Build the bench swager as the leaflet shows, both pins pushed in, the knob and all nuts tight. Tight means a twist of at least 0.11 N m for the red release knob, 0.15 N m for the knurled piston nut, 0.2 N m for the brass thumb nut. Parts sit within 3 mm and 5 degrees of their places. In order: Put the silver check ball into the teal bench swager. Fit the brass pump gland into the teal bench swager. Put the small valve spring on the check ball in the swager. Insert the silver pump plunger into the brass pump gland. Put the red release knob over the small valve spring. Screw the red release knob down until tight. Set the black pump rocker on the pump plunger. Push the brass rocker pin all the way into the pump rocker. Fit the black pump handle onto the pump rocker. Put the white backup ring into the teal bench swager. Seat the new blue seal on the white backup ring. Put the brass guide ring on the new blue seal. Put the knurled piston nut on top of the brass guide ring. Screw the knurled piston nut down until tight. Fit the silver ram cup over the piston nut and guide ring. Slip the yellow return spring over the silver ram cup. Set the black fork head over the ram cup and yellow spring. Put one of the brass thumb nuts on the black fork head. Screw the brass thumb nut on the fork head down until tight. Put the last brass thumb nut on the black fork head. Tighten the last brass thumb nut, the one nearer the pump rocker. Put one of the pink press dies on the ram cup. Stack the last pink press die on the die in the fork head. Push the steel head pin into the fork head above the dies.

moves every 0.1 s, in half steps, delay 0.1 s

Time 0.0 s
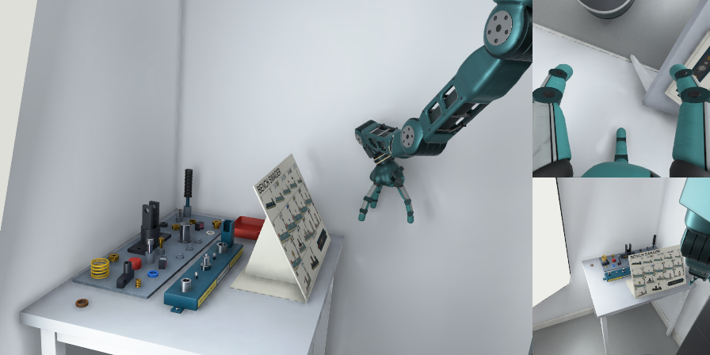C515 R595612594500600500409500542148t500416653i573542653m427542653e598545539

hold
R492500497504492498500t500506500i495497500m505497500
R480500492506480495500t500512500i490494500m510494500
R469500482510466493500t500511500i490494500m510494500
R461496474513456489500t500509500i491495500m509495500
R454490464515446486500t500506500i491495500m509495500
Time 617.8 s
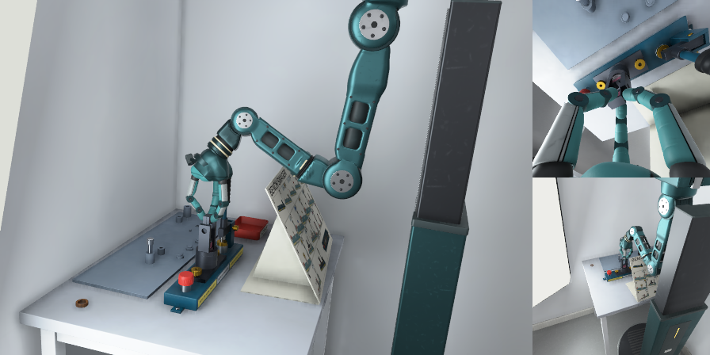C515 R472601529499600497597502526012t500485652i510506651m486508651e549570525

Rt499516492i487491492m516485488
Rt499516492i487491492m516484488
Rt500510495i492494495m510490493
Rt500502499i499499499m502498499
Rt500499500i501500500m499500500
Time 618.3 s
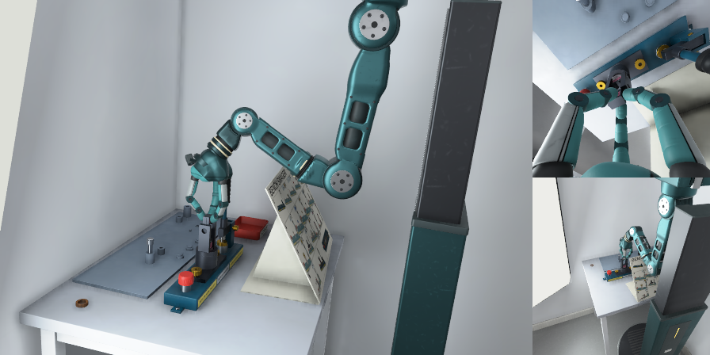C515 R472601529499600498597502525012t500485652i510506651m486508651e549570525

Rt500499500i501501500m499501500
Rt500498500i502501500m499501500
Ri502501500m498501500
Rt500495499i507504500m495503499
Rt500495500m496502500
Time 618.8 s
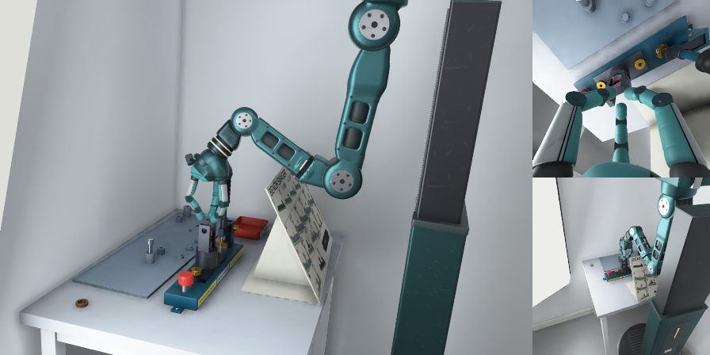C515 R472601529499600498597502526019t500482652i513507652m483510652e549570525

Ri506503501m498501501
hold
R500496500i502501501
R500486500
R500476500
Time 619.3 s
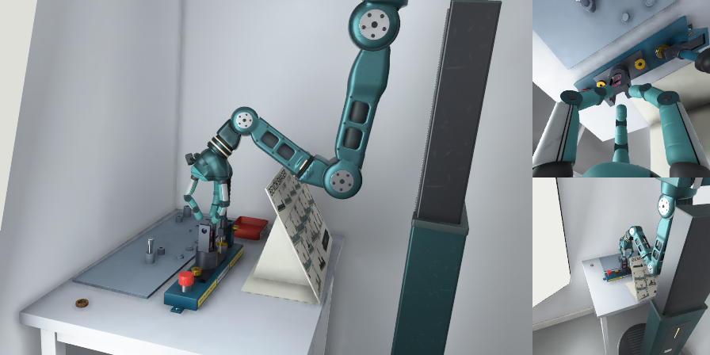C515 R472600529499600498597502526029t500477652i519511653m480511653e549570525

R500470500
R500472500
hold
R501496502
hold
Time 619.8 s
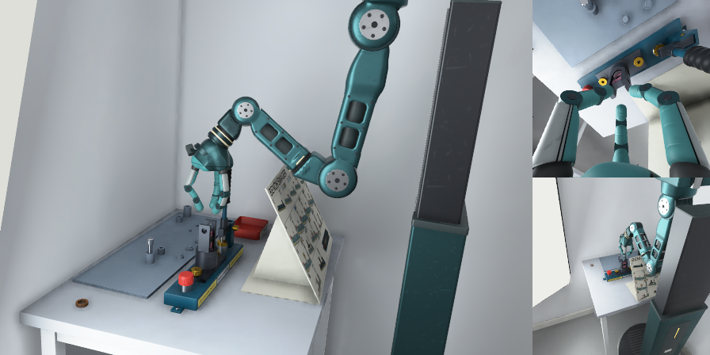C515 R472595529499600498597502526029t500477652i520511653m480511653e547570526

hold
R483502505501490498500t500498500i502501500m499501500
R463506510503478495500
R444508517504468493500
R431512520504460493500
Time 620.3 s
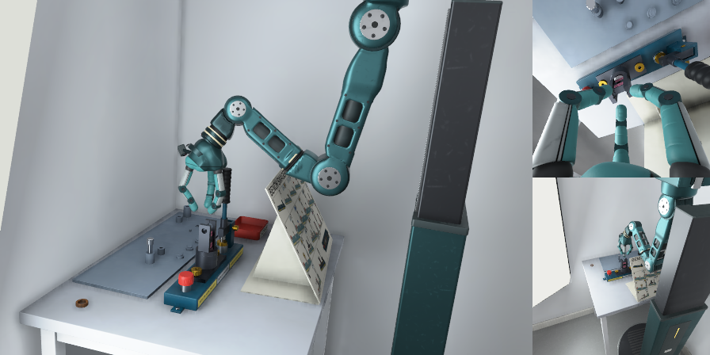C515 R467595530501600499594499535032t500476652i521512653m479512653e542569527

R416520527504450491500
R404530530502442493500
R405542532498442501500
R411552530495446505500
R428556523494454508500
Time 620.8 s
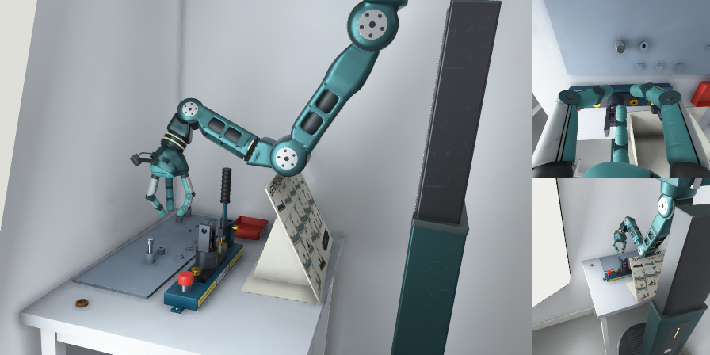C515 R445603538505600502568495573032t500475652i521512653m479512653e518561533

R443554519494464510500
R466550511498478507500
R485542506499488504500
R496526501
hold
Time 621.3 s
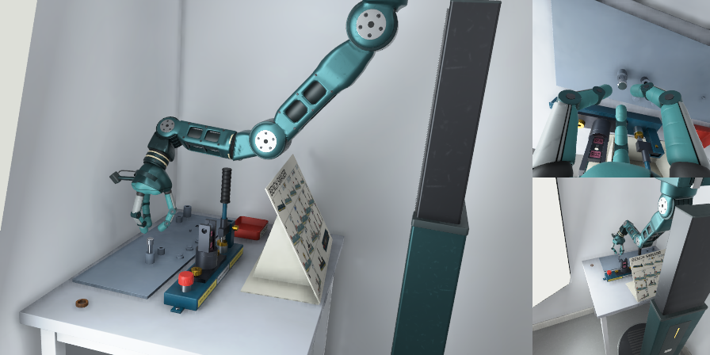C515 R434615541501600500549500587032t500475652i521512653m479512653e506553538

hold
hold
R499512502
R495524503
R495530503
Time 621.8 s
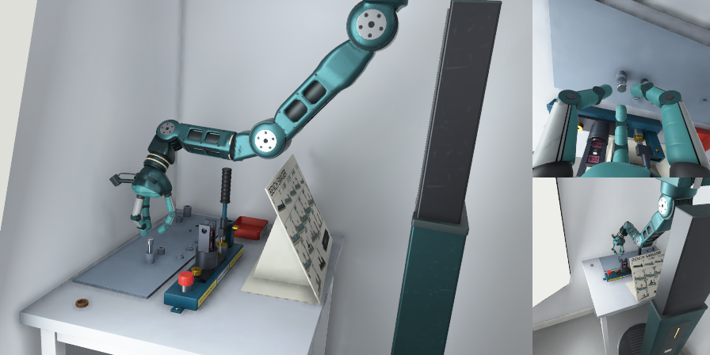C515 R434617541500600500549500587032t500475652i521512653m479512653e506552539

R496530501
R498526501
R500518500
R500510500
hold
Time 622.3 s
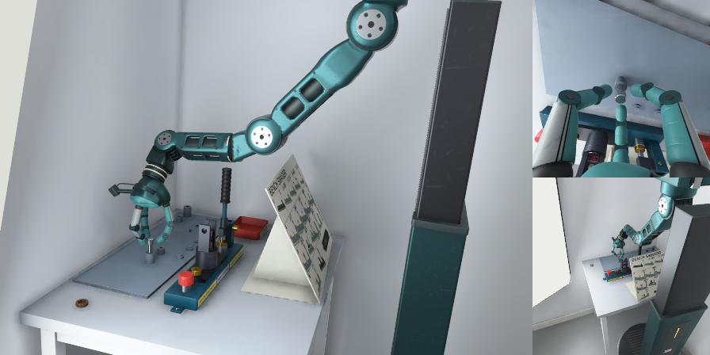C515 R433624542500600500549500587032t500475652i521512653m479512653e503550539

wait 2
R502500499t500505500i495497500m505497500
hold
Ri495497500
Rt500505500i495497500m505497500
Ri495497500m505497500
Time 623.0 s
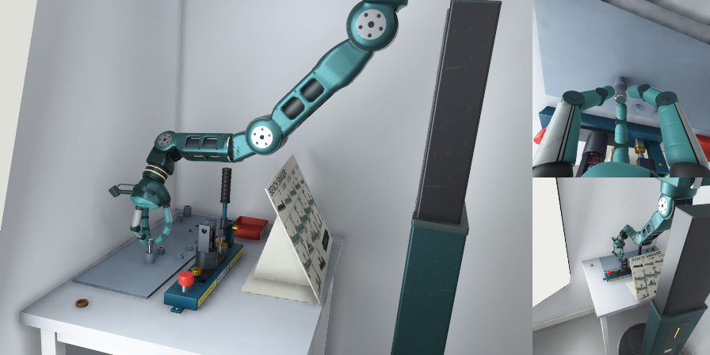C515 R433624542500600500549500587023t500480652i517510653m483510653e504551539

Rt500505500i495497500m505497500
Rt500505500i495497499m505497499
Rt500505498i492496496m508496496
Rt500514492i480489487m520489487
Rt500523485i470483476m530483476
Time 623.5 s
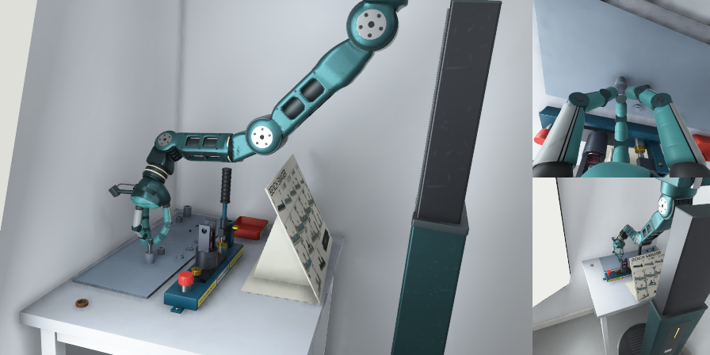C515 R433624542500600500549500587014t500484653i513508653m487508653e504551539

R500494500t500525484i469482474m531482474
R500484500t500524485i469482475m530482475
R500472500m530483476
R500464500
R500460500
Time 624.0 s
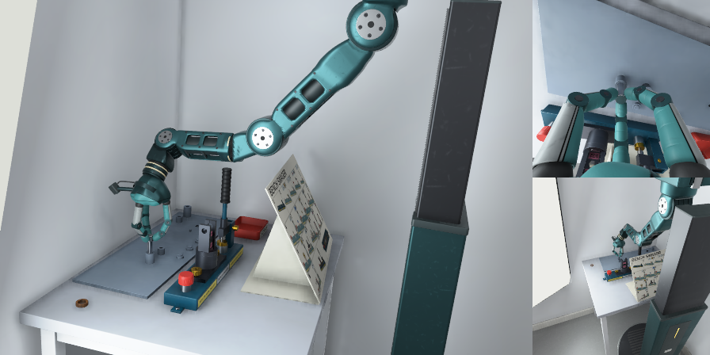C515 R433621542500600500549500587011t500486652i512507652m488507652e504551539

R500462500
R500472500
R500486500
hold
hold
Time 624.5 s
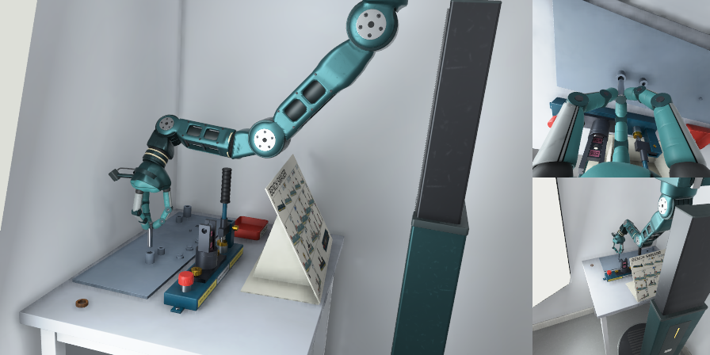C515 R433613542500600500549500587011t500486652i512507652m488507652e505552539

R504482493508500498500
R510466483517500495500
R518464468531502494500
R526468456545502490500
R534472441557506489500
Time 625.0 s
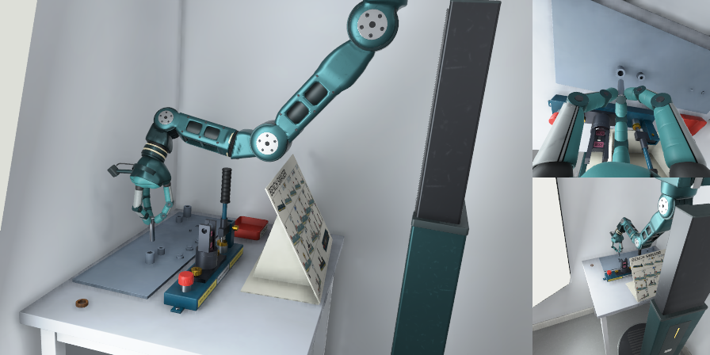C515 R435608539503599512549488586011t500486652i512507652m488507652e507554534

R540470433565508489500
R545472430570512492500
R548468431571514495500
R550468431572516499500
R552468430571516502500
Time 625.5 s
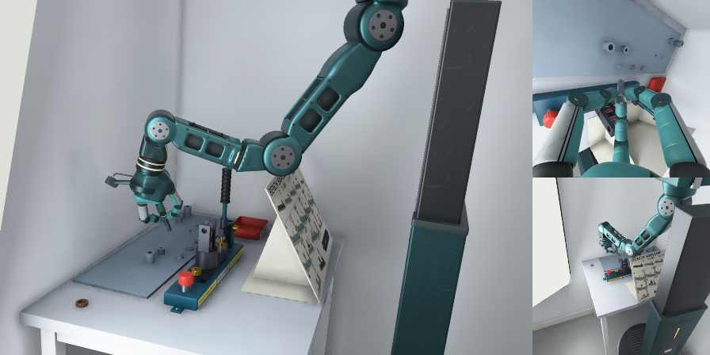C515 R446600524513577562553441561011t500486652i512507652m488507652e511557514

R552468430570516508500
R551468435568516513500
R547472442560514515500
R542474449549512514500
R533480462537508513500
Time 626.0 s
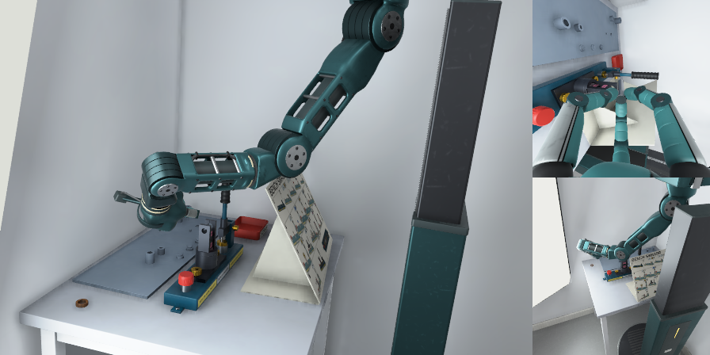C515 R459591508521530593563423511011t500486651i512507652m488507652e512551493

R526484472526506512500
R515492486514504507500
hold
hold
hold
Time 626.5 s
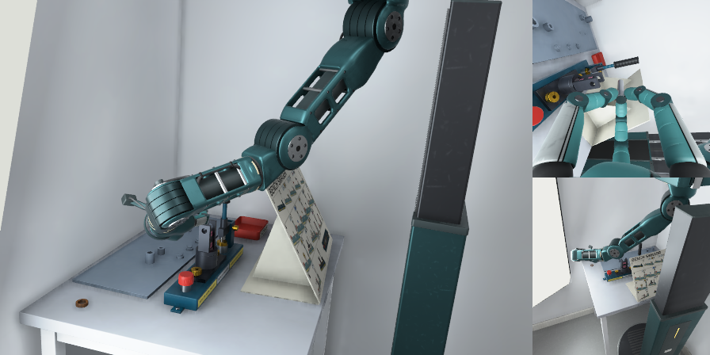C515 R465587501524512596569428492011t500486651i512507652m488507652e511546485

hold
hold
R500508500e502510501
R500524500e502526501
R501542502e500540500
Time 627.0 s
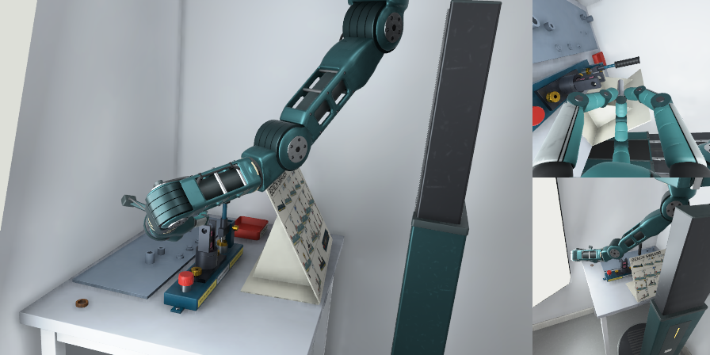C515 R465588501524513596569428492011t500486651i512507652m488507652e511546485

R500554500e497540497
R500556500e495538495
R500548500e497540497
R500542500e500542500
R500540500e502544499
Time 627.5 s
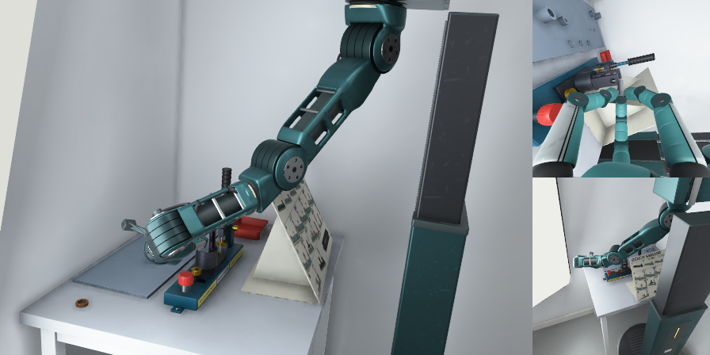C515 R465601501524512596569428492011t500486651i512507652m488507652e510556484

R500534500e505550503
R500518500e507540504
hold
hold
hold
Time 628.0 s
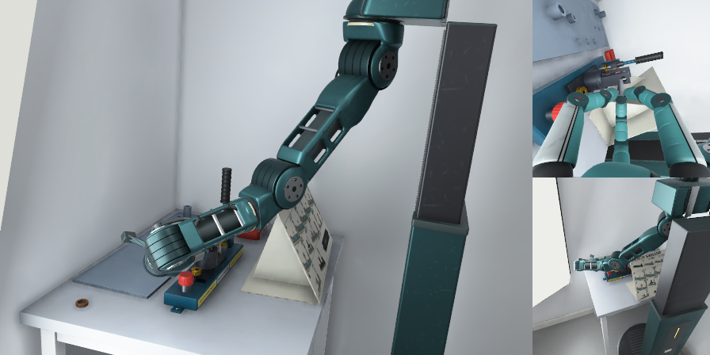C515 R465607501524513596569428492011t500486651i512507652m488507652e511566485

hold
R503500510502500499500
R505500519504502501500
R508500521
R506500515
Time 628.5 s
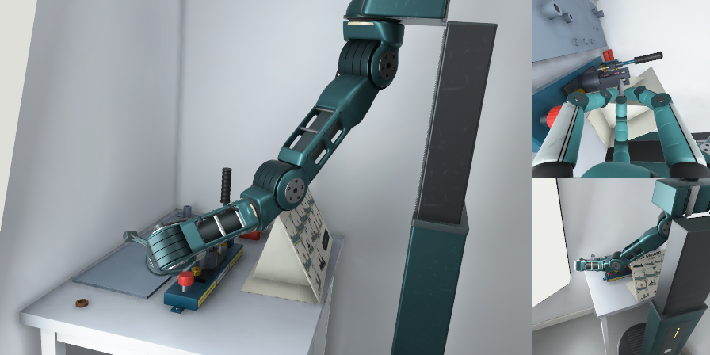C515 R466607504525511596569429490011t500486651i512507652m488507652e512567486

R502498508
R501496504
R501494502
R501494502
hold
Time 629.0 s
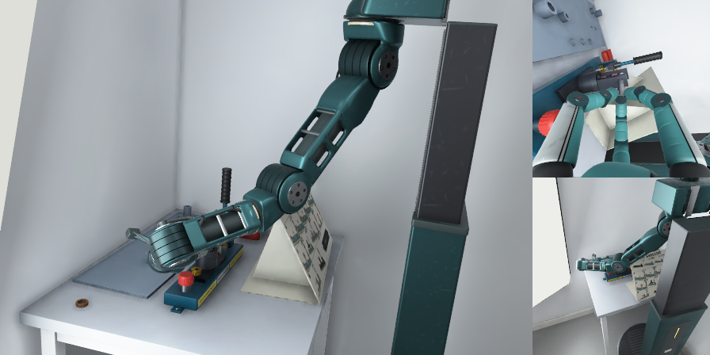C515 R466606505525511596569429490011t500486651i512507652m488507652e513569489

R501498502502500499500
R501504502508500498500
R501508502512500497500
R501512502514500496500
R501514504514500496500
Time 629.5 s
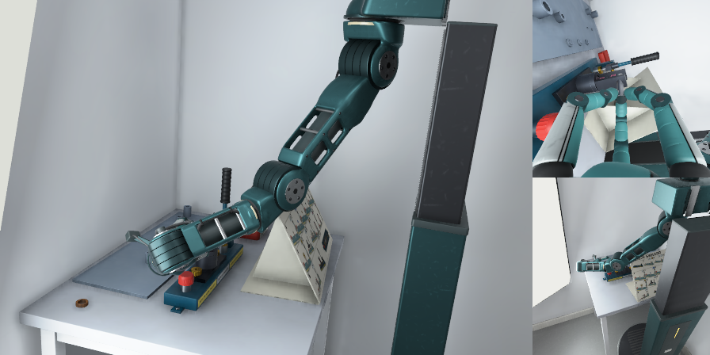C515 R466607506525505597568428486011t500486651i512507652m488507652e512568487

R501508504
hold
hold
hold
R503500510
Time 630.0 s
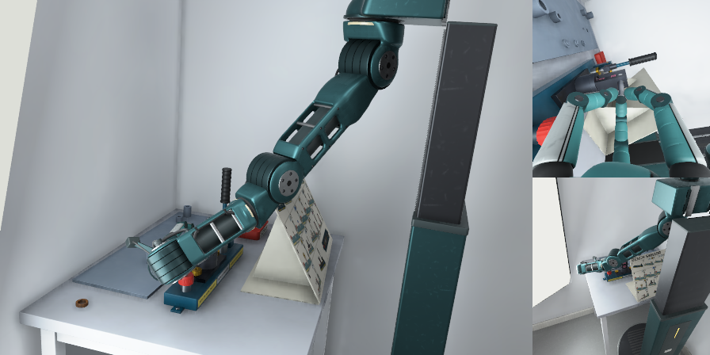C515 R466608506525500597567428483011t500486651i512507652m488507652e508563484

R506502521
R510502528501500498500
R510500530
R508500531502500499500
R508500529
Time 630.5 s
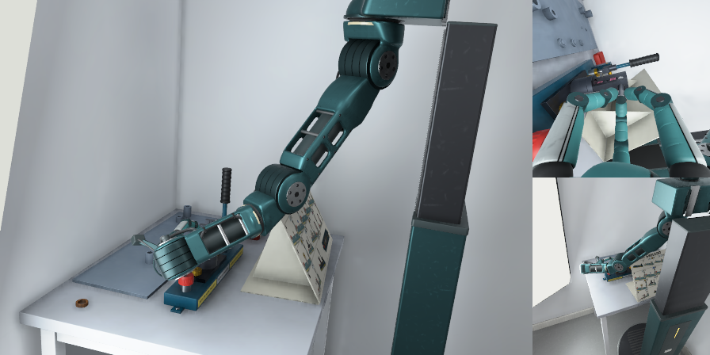C515 R468608512525500597567428483011t500486651i512507652m488507652e513570490

R507500527502500499500
R506500523
R504500515502500499500
hold
Rm530484477
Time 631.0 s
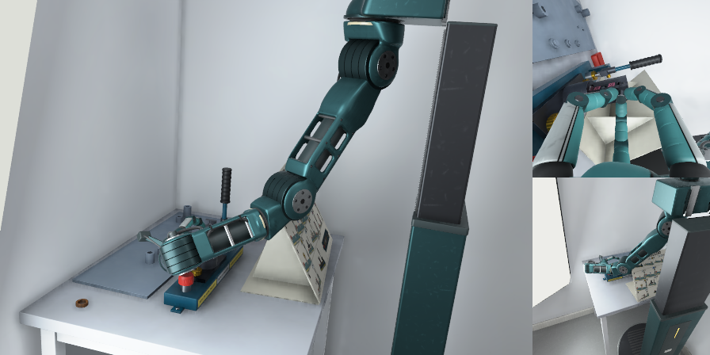C515 R469608517525499597567428482011t500486651i512507652m488507652e517575495

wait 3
R501500502
R501500504
hold
hold
Rt500518489i476486482m523487484
Rt500506497i491495495m509495496
Rt500499500i501500500m499500500
Rt500499500
Rt500499500i501501500m498501500
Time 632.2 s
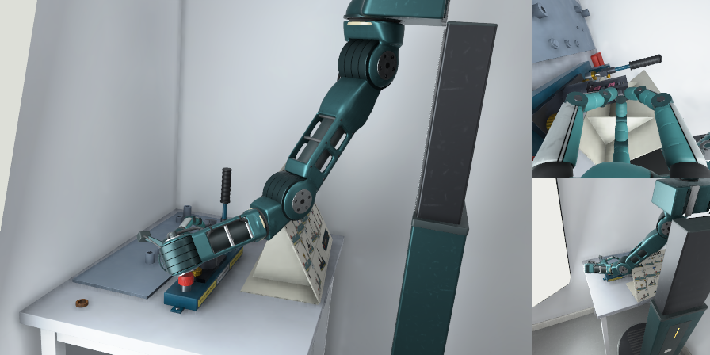C515 R469608517525498597567428481014t500484652i513508652m487507652e517575495

Rt500498500i502501500m498501500
Rt500495500i506503500m494504500
Rt500493500i507504500m493504500
Rt500492501i507504501m492505501
Rt500492501i503502500m497502500
R500502500t500493502i501500500
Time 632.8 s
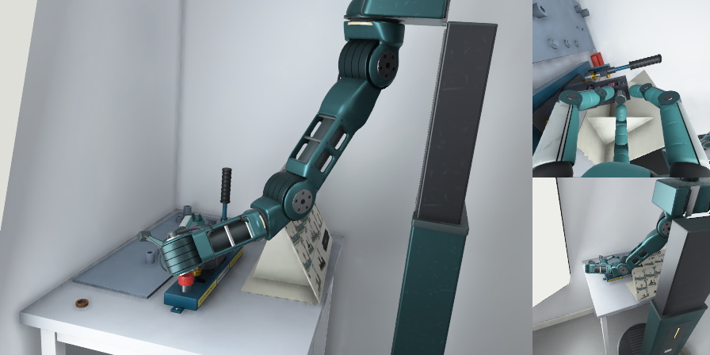C515 R470608518525498597567428481029t500478651i520512652m479512652e517575496

R497502490t500494502i499499500m501499500
R494500479t500499501
R491498467t500504500
R490500463
R493500475
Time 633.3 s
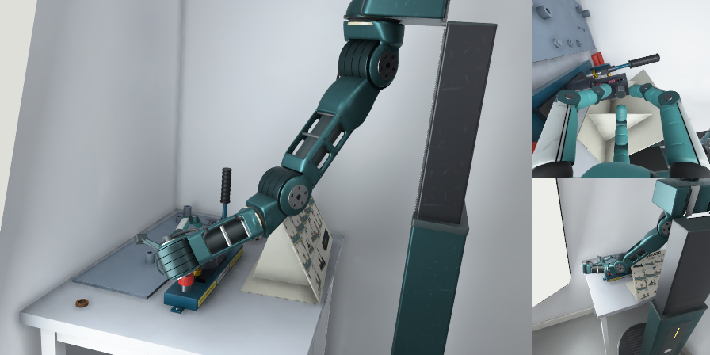C515 R468608513525498597567428481031t500475653i520511653m480512652e514572492

R497500490
hold
hold
hold
hold
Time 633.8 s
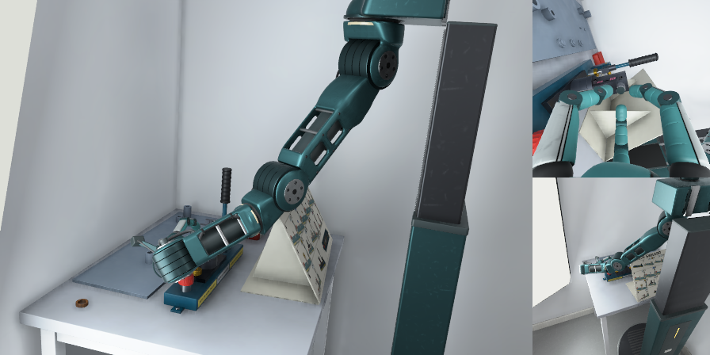C515 R468608511525498597567428481030t500477653i520511653m480511652e512568489

R492486486501498502500t500495500i505503500m495503500
R484472469499494504500t500489500i510506500m490506500
R476458455498490507500t500486500i513507500m487507500
R474454451498490509500
R476458455498490509500
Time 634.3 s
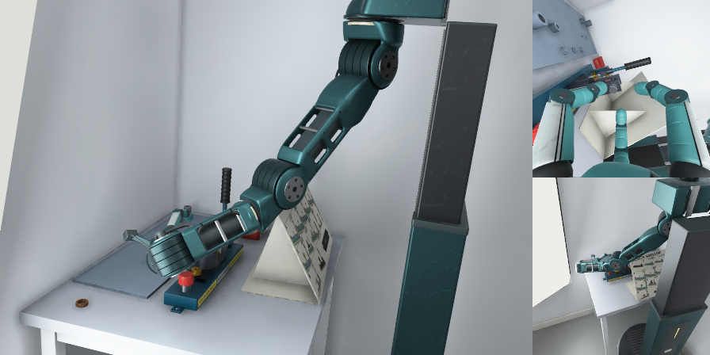C515 R464602504520500598570430485053t500465653i530517653m470517652e511566486

R480466464498492507500
R490480480
hold
hold
hold
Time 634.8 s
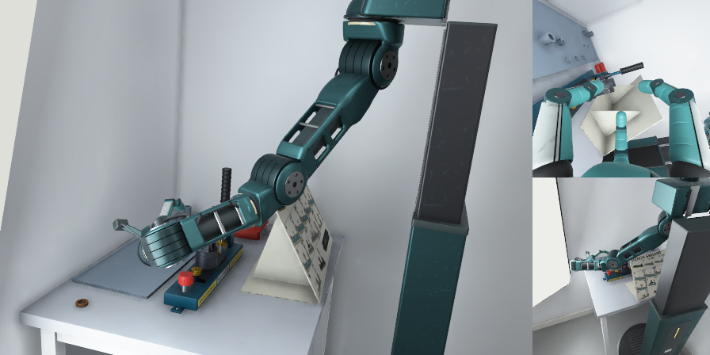C515 R461596498516502599573433489060t500462653i533519653m467519652e510563482

hold
hold
hold
hold
hold
